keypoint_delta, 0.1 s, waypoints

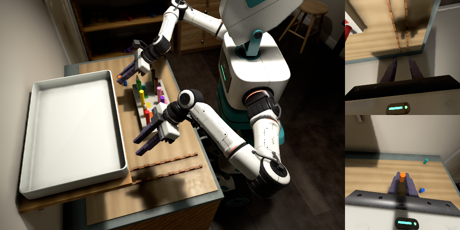R -237 763 845, -76 65 -8, -11 0 99, 18. L -113 727 458, -66 73 -18, 26 0 -96, 39. Base. Camera 929, 0 77 64, 100 0 0

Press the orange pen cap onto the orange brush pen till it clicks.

R551485447499499514502499478 L500500500
